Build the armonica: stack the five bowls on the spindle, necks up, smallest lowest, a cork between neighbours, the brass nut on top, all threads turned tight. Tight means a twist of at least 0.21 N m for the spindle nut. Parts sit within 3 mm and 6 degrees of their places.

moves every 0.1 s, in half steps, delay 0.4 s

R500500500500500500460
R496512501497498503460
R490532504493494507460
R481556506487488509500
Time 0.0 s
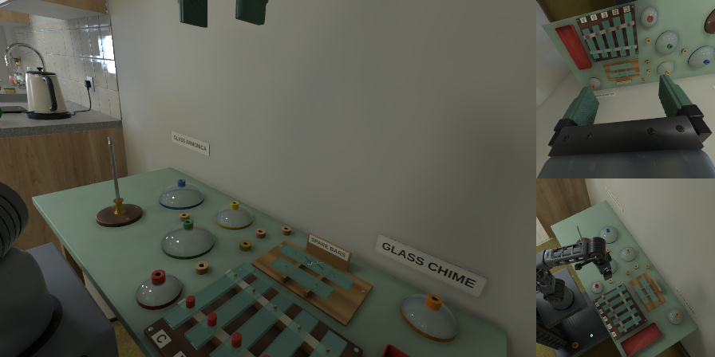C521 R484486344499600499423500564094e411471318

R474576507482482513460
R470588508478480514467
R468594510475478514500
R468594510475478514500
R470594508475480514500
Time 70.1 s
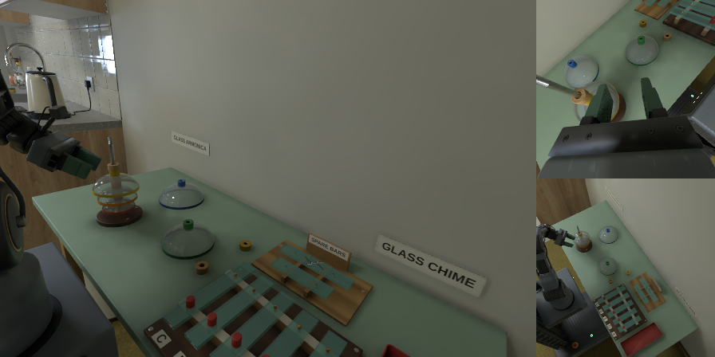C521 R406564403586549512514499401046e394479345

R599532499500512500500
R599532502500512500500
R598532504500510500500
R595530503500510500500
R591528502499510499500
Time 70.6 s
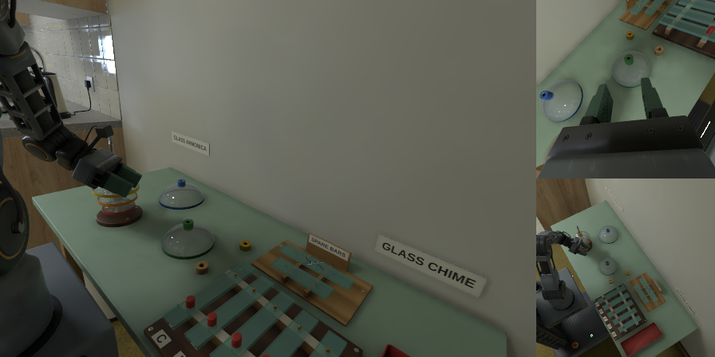C521 R430571401587550503504499400046e402479350

R573522504499508499500
R551516503500506500500
R525508501
hold
hold
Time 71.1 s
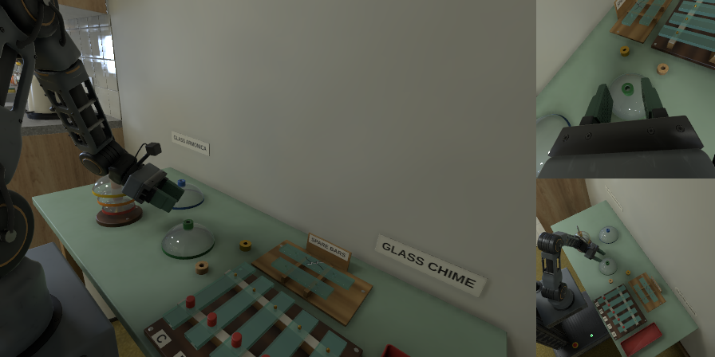C521 R456580401586550493493498400046e411483359

hold
R501514501
R500528503
R500538503
R500540500
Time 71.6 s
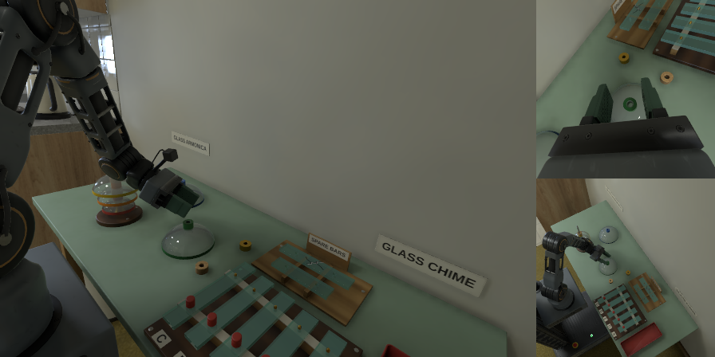C521 R460581401586550492492499400046e413484360

R500536500
R500526500
R500514500
hold
hold
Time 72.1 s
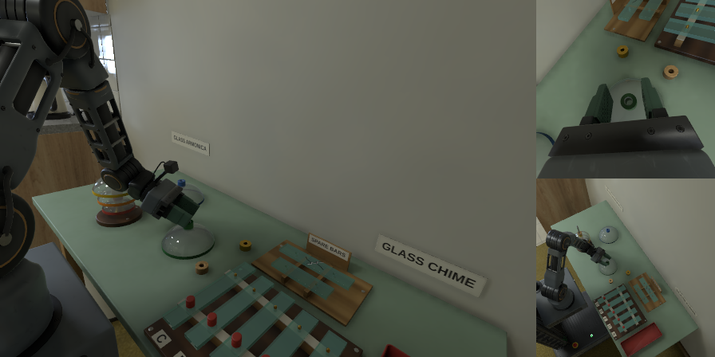C521 R460590401586550492492498400046e413489367

R500498500500500500460
R499498499500500500460
R499500499500500500460
R500500500
R501500501500500500460
R500500500500500500467
hold
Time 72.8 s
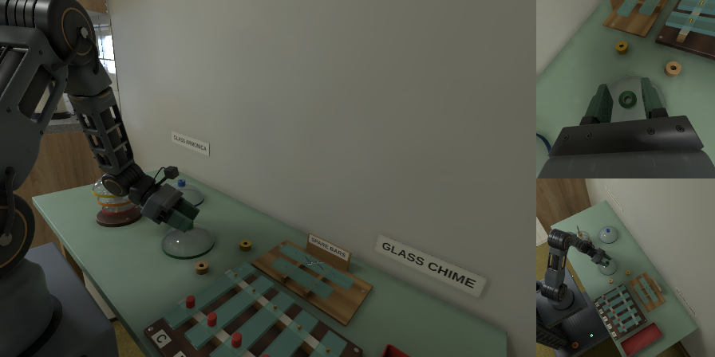C521 R460592401586550492492499400046e413490368

hold
hold
hold
hold
hold
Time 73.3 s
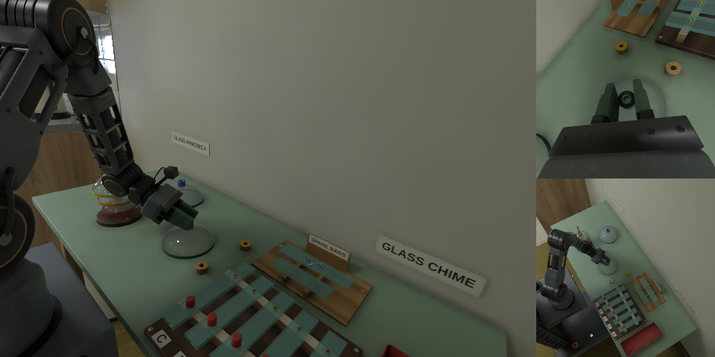C521 R460592401586550492492498400025e413490368

R500478500
R497452503
R485428508501498499500
R471414513501496499500
R456410520500494500500
R448410526500494500500
R442412528499492499500
R439412528499492499500
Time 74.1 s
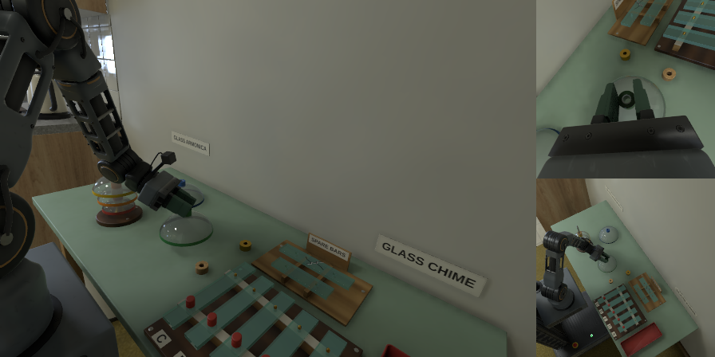C521 R455576403587550494494499400025e411483358

R442412528500494500500
R443412530500494500500
R440412530501492499500
R440412530501492499500
R442414531501492499500
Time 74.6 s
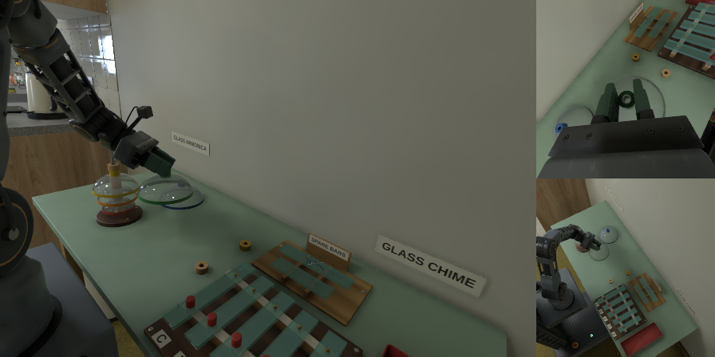C521 R441555410587550499500498400025e407476344

R442418534500492500500
R432428538500490500500
R423442540500490500500
R416468541501490499500
R413494538501490499500
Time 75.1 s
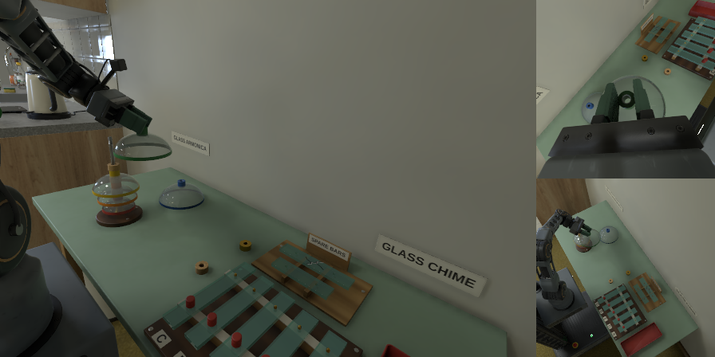C521 R425531419587550506507499400025e404475340

R429514529500490500500
R452520519500492500500
R478514509
hold
hold
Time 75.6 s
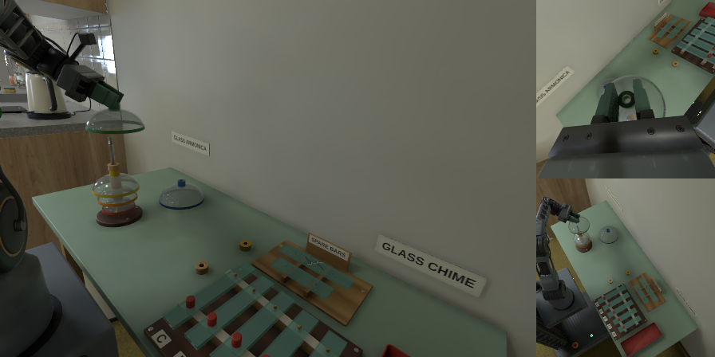C521 R403525429586550514516499401025e396479347

hold
hold
R500520500
R500542500
R500558500
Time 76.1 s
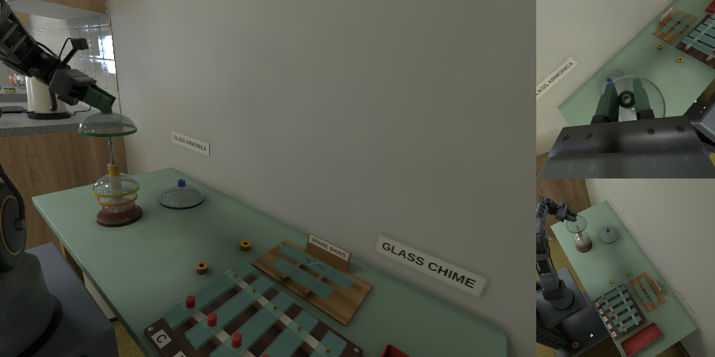C521 R401527430586549515518499402025e395480348

R500558500
R500548500
R500534500
R501528499
R501532499
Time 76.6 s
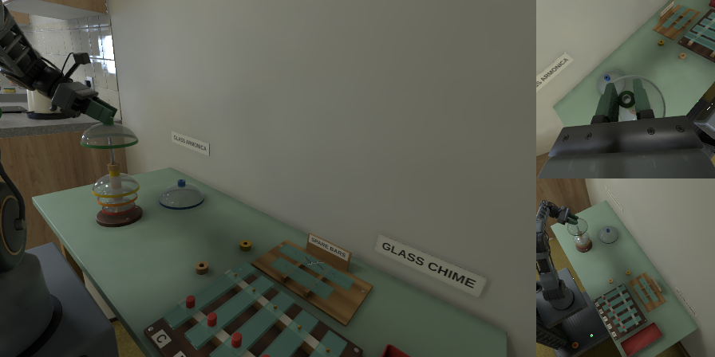C521 R401538430586549515518499402025e393481351

R500550500
R500566500
R500568503
R501558501
R500540500
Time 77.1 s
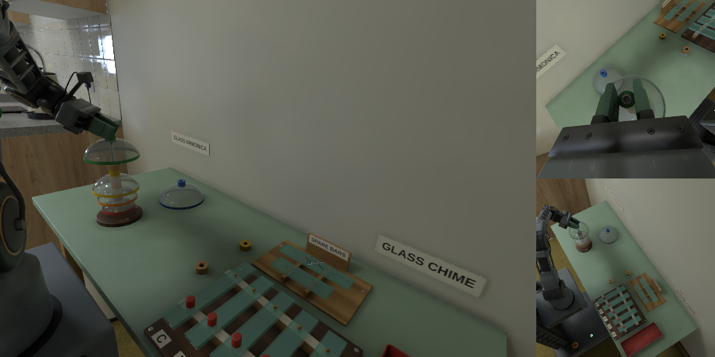C521 R401548430586549515518499402025e392483354

R500526500
R500512500
hold
hold
R500502500499500501521
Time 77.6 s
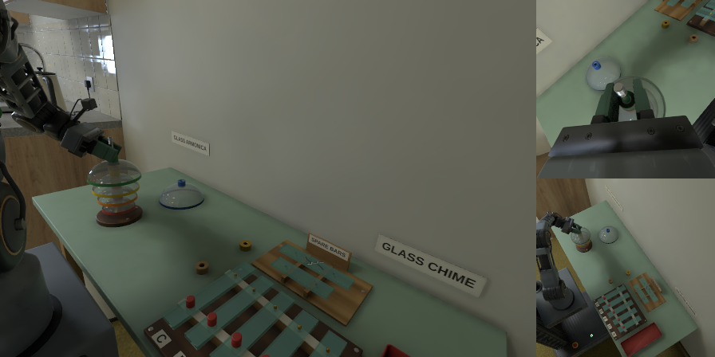C521 R401562430586549515518499402025e389487360

hold
hold
R500502500500500500500
hold
hold
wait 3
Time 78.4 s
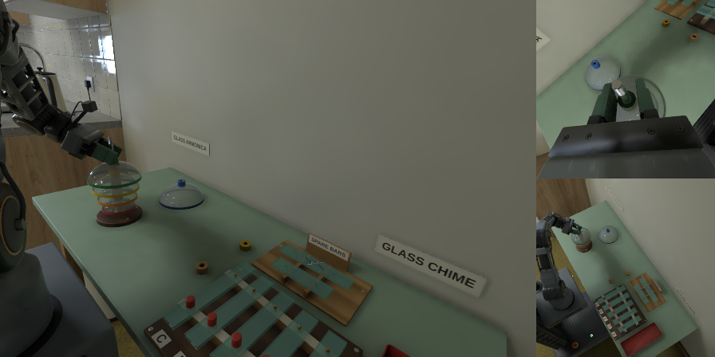C521 R401562430586549515518499402041e389488360

hold
R480494496
R459488491500500500503
R446482484
R450482475
R473484455
R498490435
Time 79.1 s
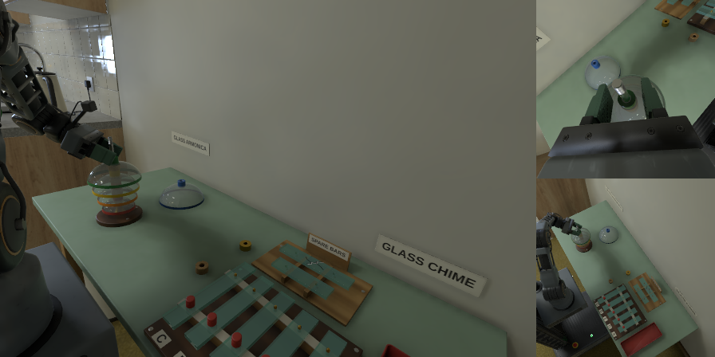C521 R398561429586549515518499402046e387488359

R520494417500502500500
R534500413500504500500
R554512416500510500500
R572522427500516500500
R584532441500520500500
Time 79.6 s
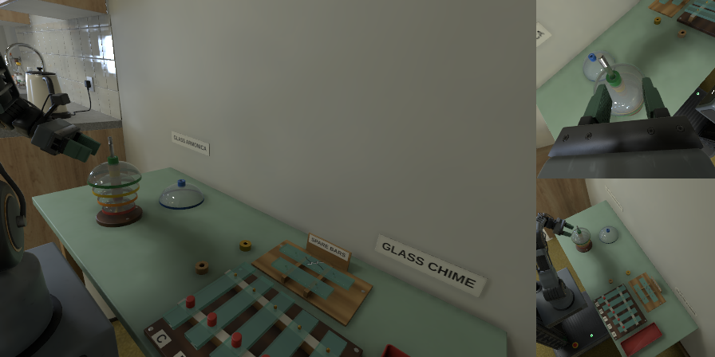C521 R391557418586549515518499402049e388483350

R589536449499524501500
R589540458499526501500
R588540463500526500500
R589542468500526500500
R592542471500528500500
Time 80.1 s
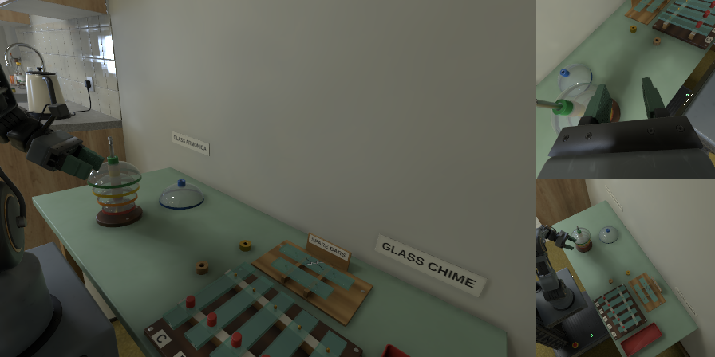C521 R408562398587549505506499400049e396477343

R592544471500528500500
R592544471500526500500
R591544469500526500500
R592544471500526500500
R591544472500526500500
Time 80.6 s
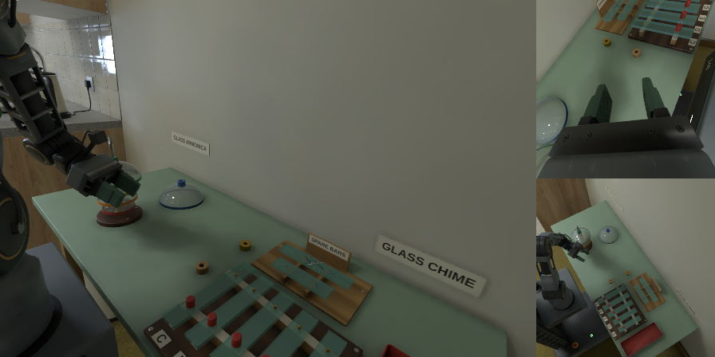C521 R432573388585550484482499402049e403479350

R591544472500526500500
R588542472500524500500
R583538473500524500500
R566530481500518500500
R547522487500512500500
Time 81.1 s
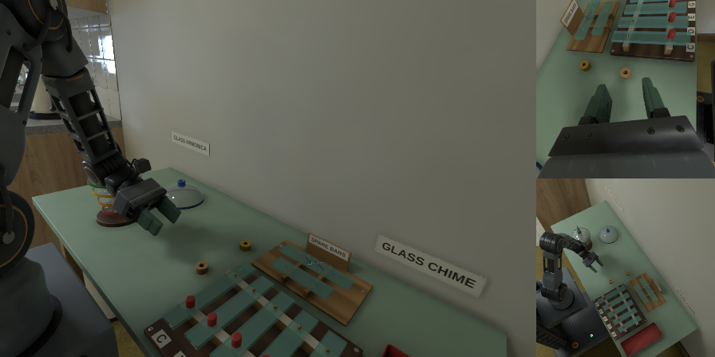C521 R456585380579550463458499409049e415485361

R524512494500506500500
hold
hold
R500500500
R500502500
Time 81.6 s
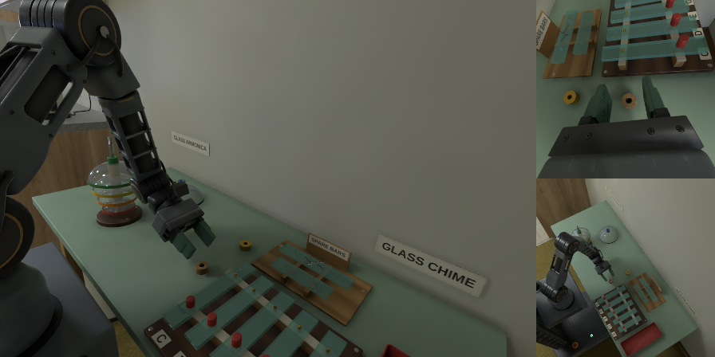C521 R473593374571550450443498418049e426491366

R500514500
R500528500
R500538500
R500540500
R500536500
R501526499
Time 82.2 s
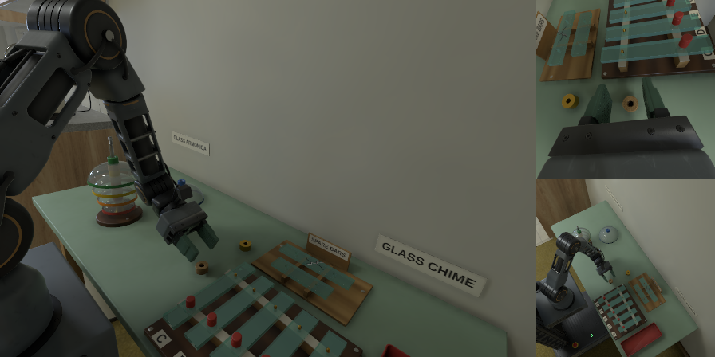C521 R473597374571550450443498418049e427493368

R500514500
hold
R500500500
R500500500500500500460
R500500500500500500460
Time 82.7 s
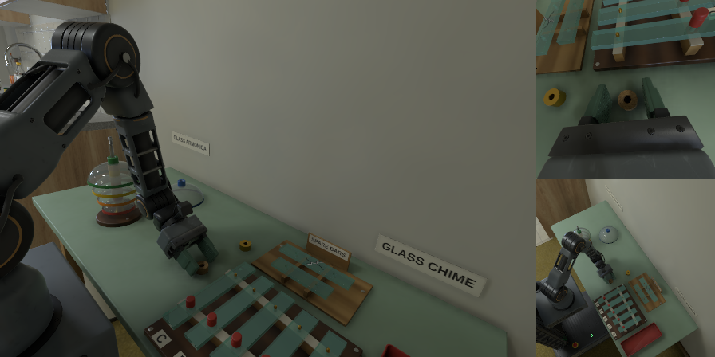C521 R474604374571550450443498418049e429498374

R500500500500500500460
hold
R500500500500500500460
hold
hold
hold
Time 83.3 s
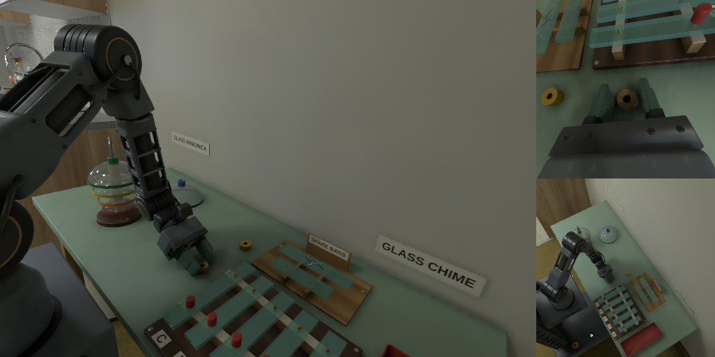C521 R473605374571550450443499418032e429499374

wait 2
R500476500
R497450503500498500500
R481430515501492499500
R463420528499484499500
R447420540499476499500
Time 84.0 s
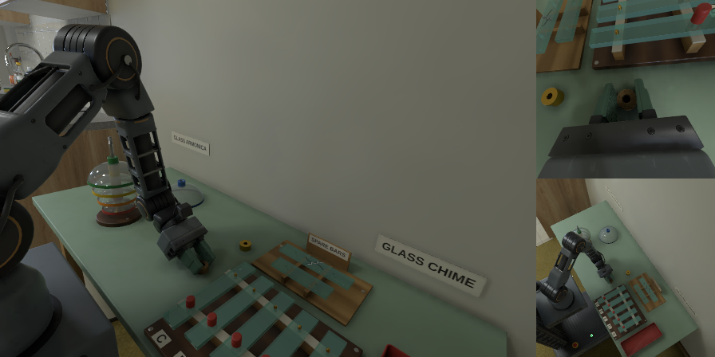C521 R473601374571550451444499417029e428497373

R438424548500472500500
R434426552500470500500
R432426553500470500500
R432426553500470500500
R432426553500468500500
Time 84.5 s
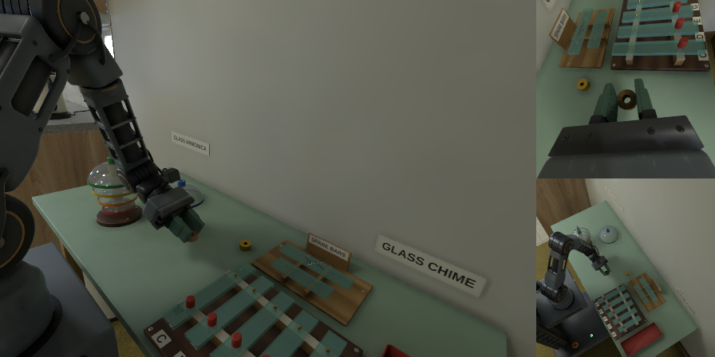C521 R463583383579550463458499409029e417484359

R432428553500468500500
R432426553500470500500
R432426556500470500500
R432428556500468500500
R430434560500468500500
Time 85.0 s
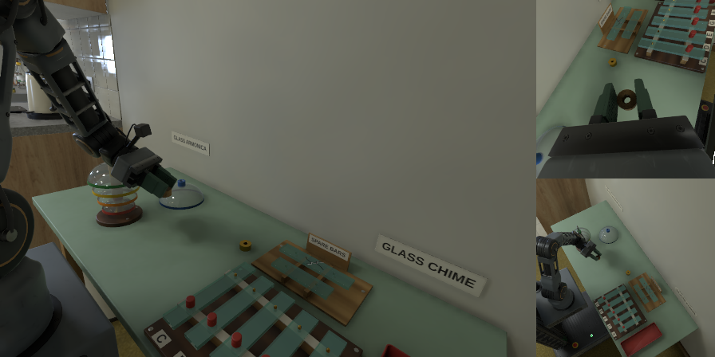C521 R444563397586550487486499401029e408476345

R426440564500466500500
R420450567500464500500
R416462565500462500500
R413476562501460499500
R415488558501462499500
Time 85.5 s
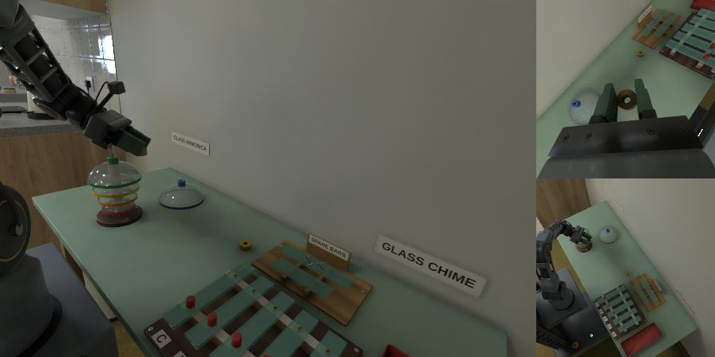C521 R423543415585550515518498402029e404474338

R431498546500470500500
R452506533500480500500
R475506517501488501500
hold
hold
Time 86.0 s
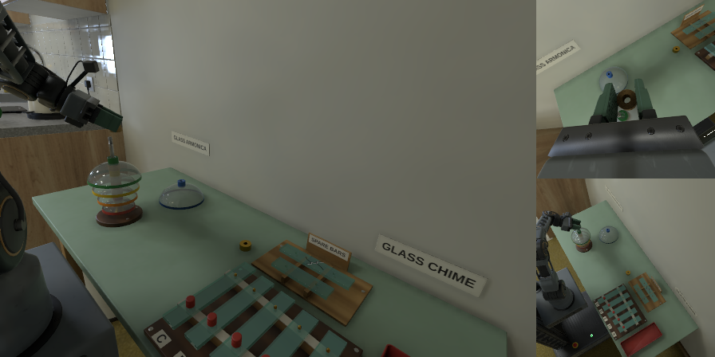C521 R403538428578549539546498411029e399476340

hold
hold
hold
R500512500
R500524500
R501528501
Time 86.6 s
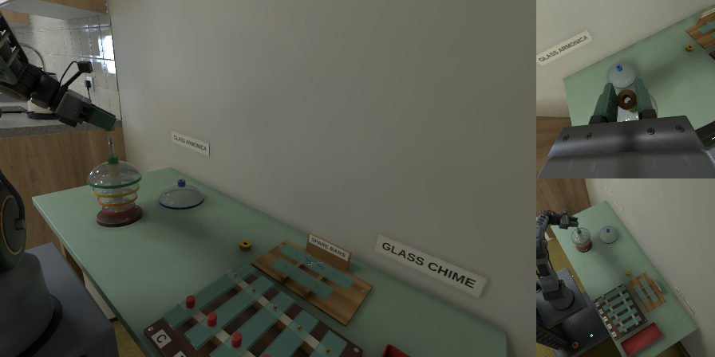C521 R400539431575550544551499414029e398476341

R501526499
R501534499
R500546500
R501552501
R500552500
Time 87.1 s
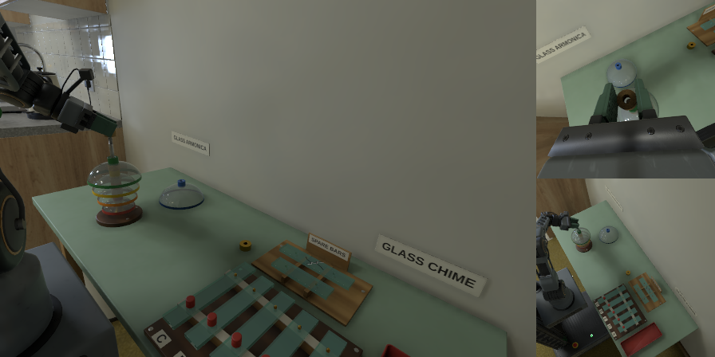C521 R400545430575550543551499414029e397477343

R500542500
R500526500
R500512500
hold
hold
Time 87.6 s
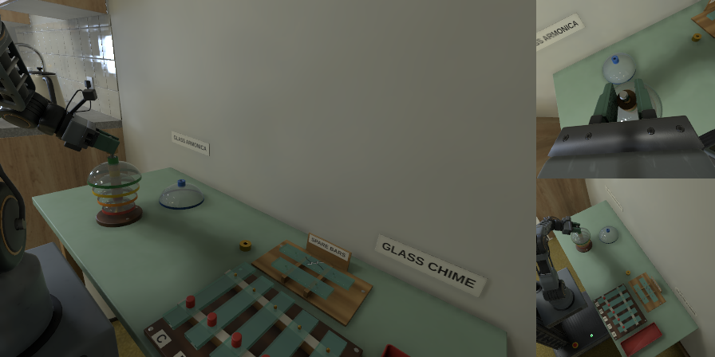C521 R401557431575549543551499414028e394480349

R500502500499500501521
hold
hold
R500502500500500500500
hold
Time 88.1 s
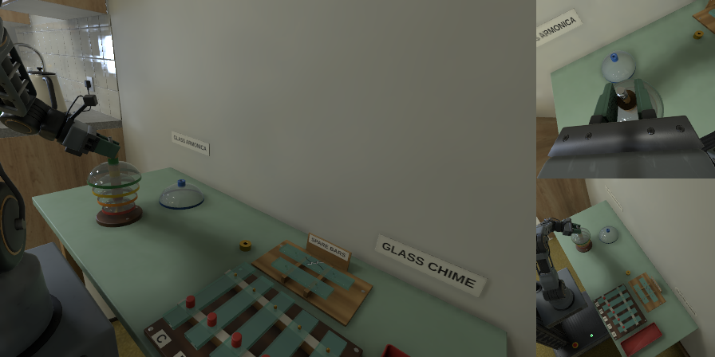C521 R401558431575550543551499414029e394480349

hold
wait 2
R482492489
R463486477500500500497
R455480465
R464480457500498500500
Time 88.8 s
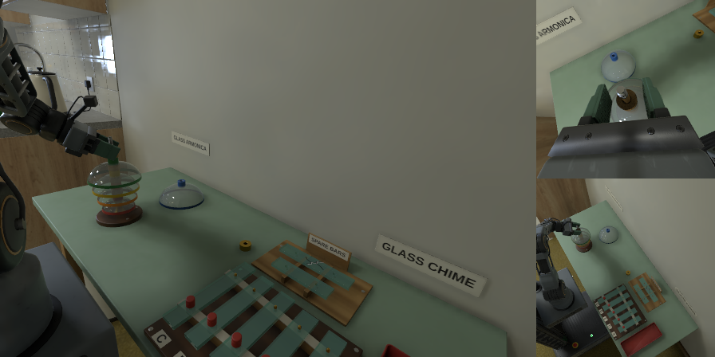C521 R400558431575550543551499414049e394480349

R493482447499492501500
R523486442497488503500
R545488446497484506500
R556490460495482507500
R564494488494476508500
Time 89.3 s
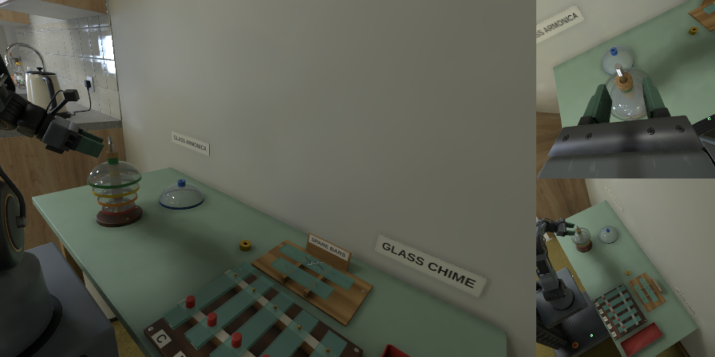C521 R392554422575550545552499415046e394477342

R567498518493470507500
R562500539494468505500
R555500552494468505500
R552504569491468505500
R551512583493470504500
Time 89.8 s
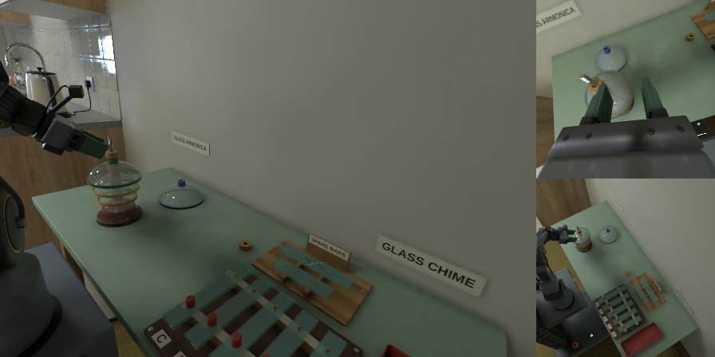C521 R405551414562556555567499426046e407472325

R551524592496472504500
R548534589496476504500
R541546581497482503500
R533556575497488503500
R529562577496490501500
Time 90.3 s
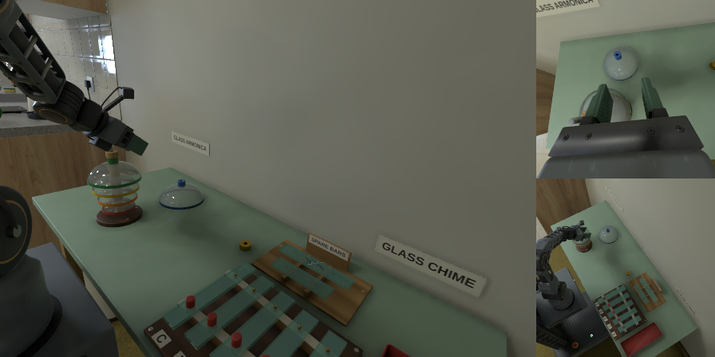C521 R422554433540563567587498450046e409473331

R527564581497490500500
R526564582499492501500
R523560579499492501500
R519548563500494500500
R513534545500496500500
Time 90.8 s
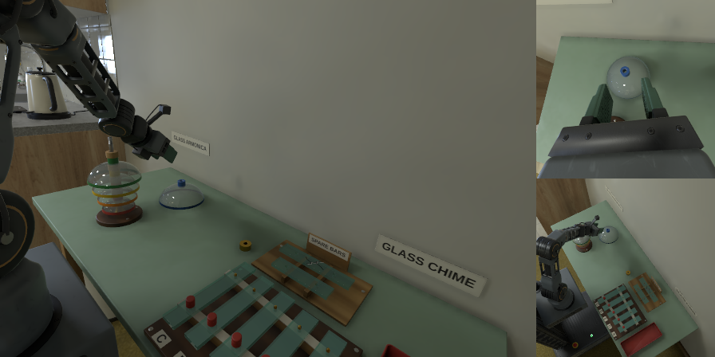C521 R431569453530566569592498462046e412481354

R506516524
hold
hold
hold
R500512503
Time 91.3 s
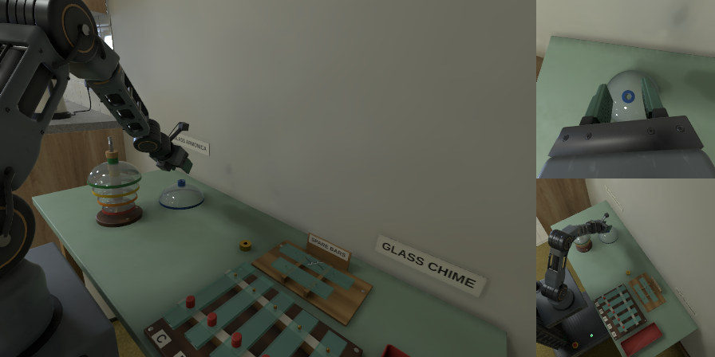C521 R436580467526567569594498466046e416491369

R499524501
R500536500
R500540500
R501538501
R500530500500498500500
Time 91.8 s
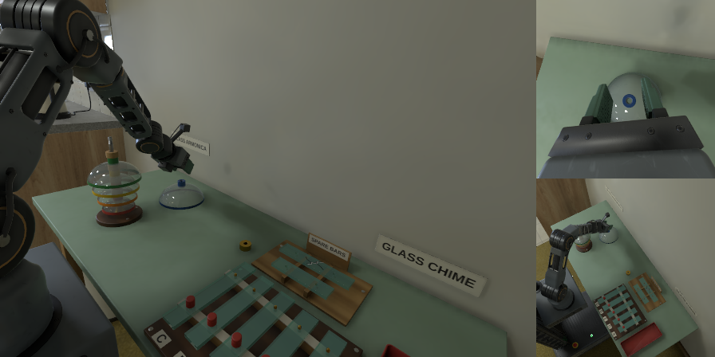C521 R436582468526567569594498466046e416492370

R500516500
hold
R500500500
R500500500501500501460
R500500500500500500460
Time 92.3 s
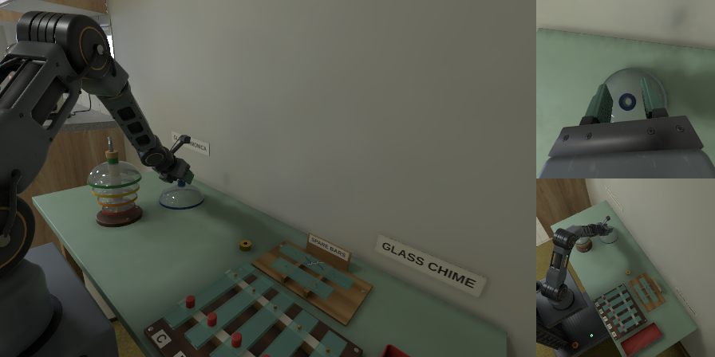C521 R436591468526567570594498467046e416496374

R501500499500500500460
hold
hold
R500500500500500500461
hold
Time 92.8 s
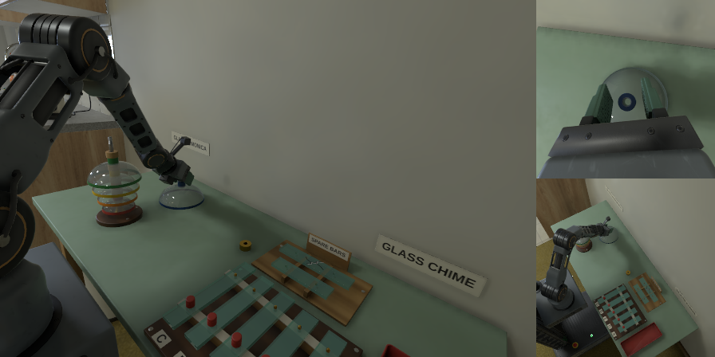C521 R436591468525567570594499467046e416496374

hold
hold
hold
hold
hold
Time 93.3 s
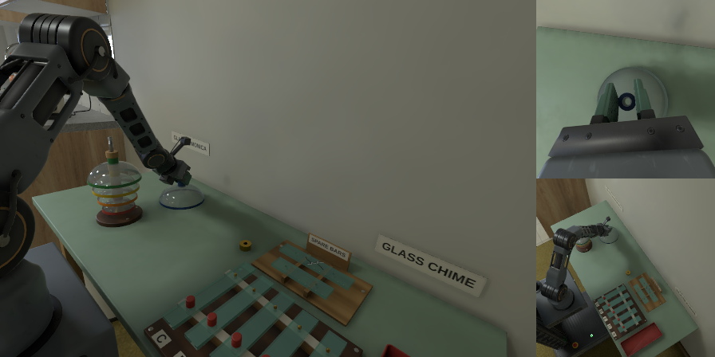C521 R436591468525567570594499467026e416496374

R500480500
R500460500
R499446499500502500500
R496444496
R492440491500504500500
R488438487501508499500
R484432482501510499500
R481426482500512500500
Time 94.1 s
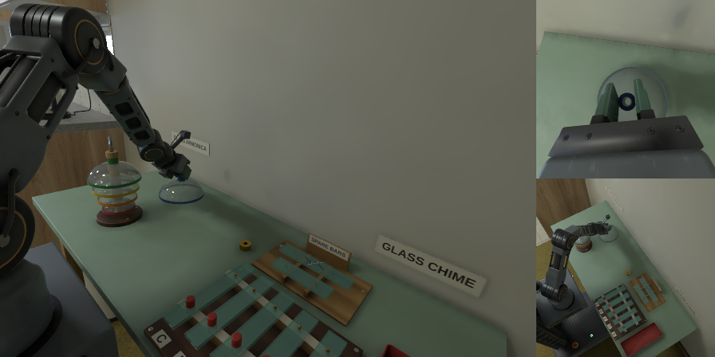C521 R435582467526567569594499466026e415491369

R479414476500514500500
R475406472500514500500
R473398470500514500500
R475396472500516500500
R473394473500518500500
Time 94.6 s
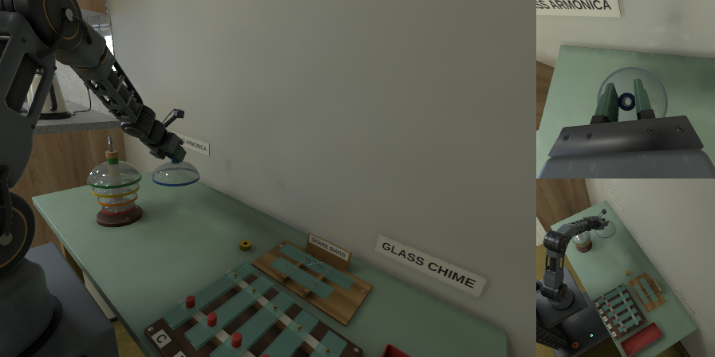C521 R431563463533567567590499457026e412483358

R472396472500518500500
R464404466500522500500
R453418457499528501500
R442444442499534501500
R437472430499536501500
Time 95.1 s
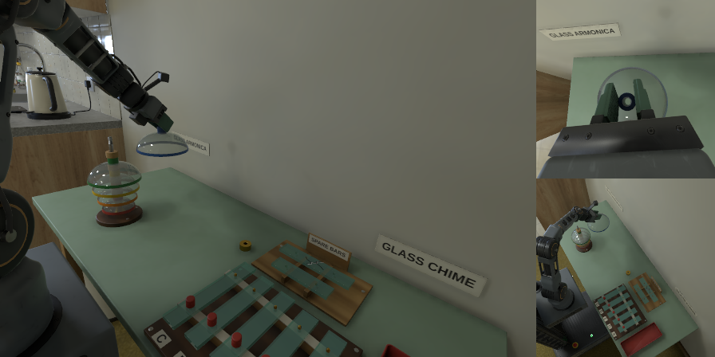C521 R424538456542567562584498445026e408476343

R440494430501536499500
R448508436503534497500
R460516450503528497500
R471516465501520499500
R484510482500512500500
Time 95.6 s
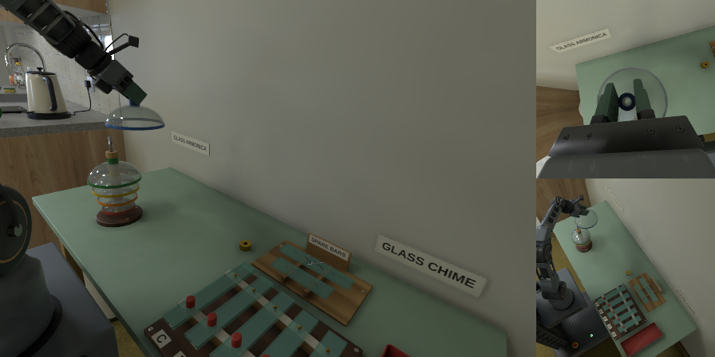C521 R408523439558568546563498423026e405474336

R495504494
hold
hold
R500520500
R500544500
